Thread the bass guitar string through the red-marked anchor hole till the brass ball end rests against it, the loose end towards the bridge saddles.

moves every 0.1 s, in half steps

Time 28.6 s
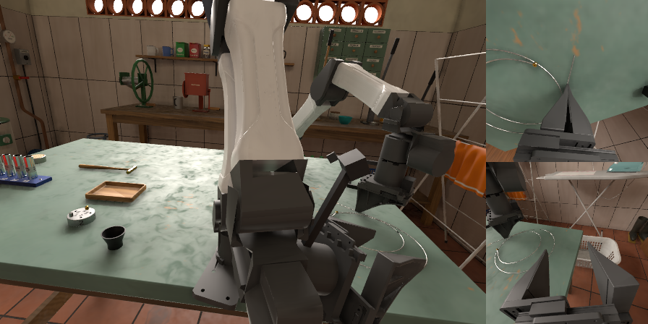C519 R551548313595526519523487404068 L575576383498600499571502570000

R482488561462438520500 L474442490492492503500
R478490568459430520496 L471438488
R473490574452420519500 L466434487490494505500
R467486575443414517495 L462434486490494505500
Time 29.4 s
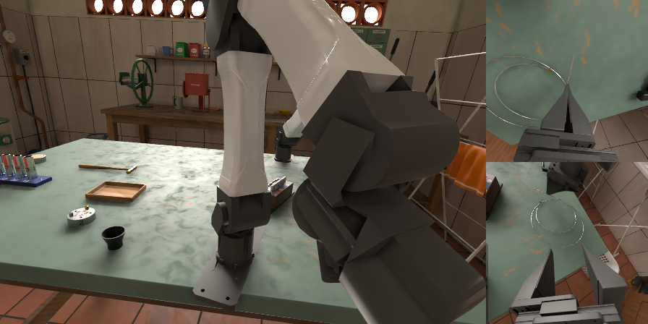C519 R548544328561558555579452463048 L568570382495600498568505573000

R446490575420380494500 L452434488489490506500
R444492571420376489495 L451436489491492508500
R444494565421376484500 L451438489491492508500
R447496558420374476494 L451438489491492508500
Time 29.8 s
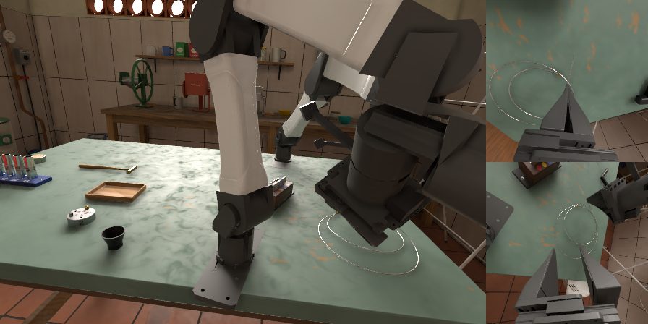C519 R543542340532575557577444530037 L563567381494600497566507575000

R461498545420376467500 L452440488489490509500
R474502539421378460495 L452440488
R483502535423378454500 L452440488489490509500
R488504532424378450495 L453444491491490508500
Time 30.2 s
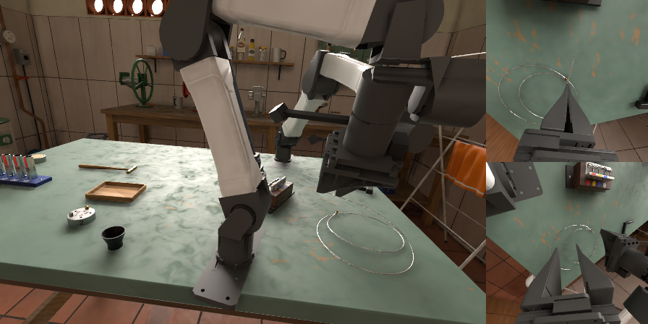C519 R537542351514588545530453583027 L558564380491600496564509577000

R488510529430378450500 L450454499495490509500
R485516529434380448494 L448462505496490510500
R489516531439382445500 L450466496494492510500
R495512533443382440500 L451470489489492509500
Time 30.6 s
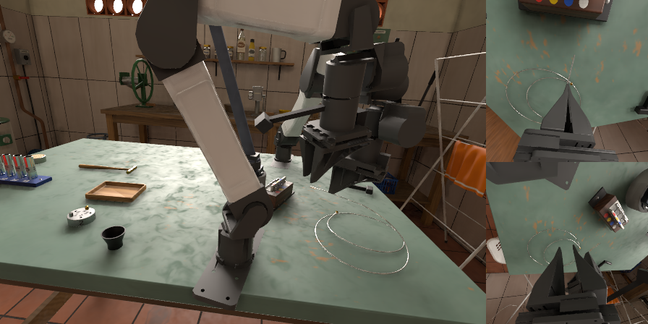C519 R533543360513595529464477590021 L553562380489599494561511578000

R495514536447382436500 L452474485489492509500
R498514538450382433500 L452474485489492509500
R499512541457384428500 L452474482489490509500
R500510545462386427497 L453472483
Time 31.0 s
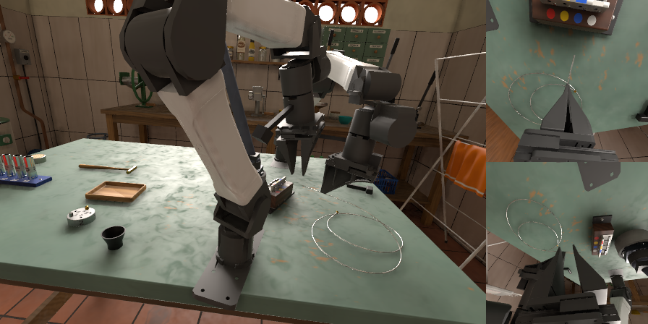C519 R527545368523595522415509552021 L548562379487599494559513580000

R499508550469390426500 L455474485489492509500
R498508551475394428500 L457476486489492509500
R495508551481400430500 L457476486489492509500
R494508550486406434500 L458478487489492509500
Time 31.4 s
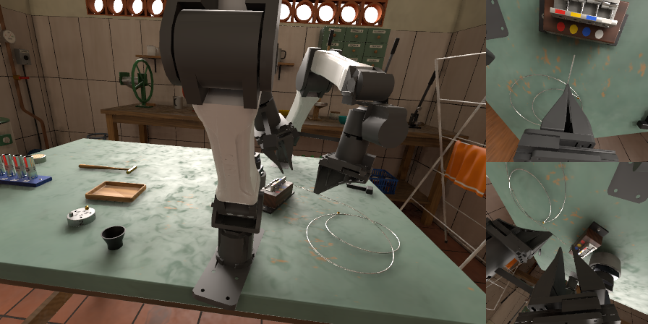C519 R522548375536589527408539497018 L543562378484599494556514581000

R492508549491414437500 L461478487
R492506546495420442500 L462478486488494508500
R493506544499428446500 L464478487488494508500
R492504543502434452500 L466480487
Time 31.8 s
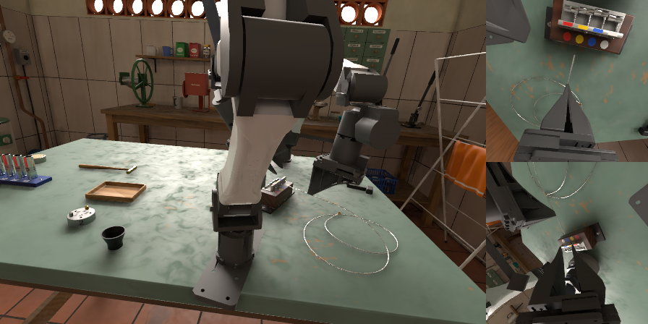C519 R519551380543581539428557460018 L540563378483598493555516582000

R493504539504440456500 L469480489491494508500
R490504536504446461500 L471480488
R491502532505454464500 L472478489
R492502527505462470500 L474480490
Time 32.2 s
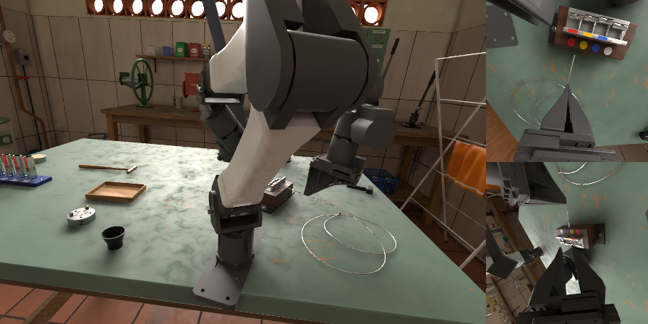C519 R516553384544575550451567443018 L538563377482598492553516583000

R494502522505468476500 L475480492
R495504514506476481500 L477480493
R498502511
R499500510505490491500
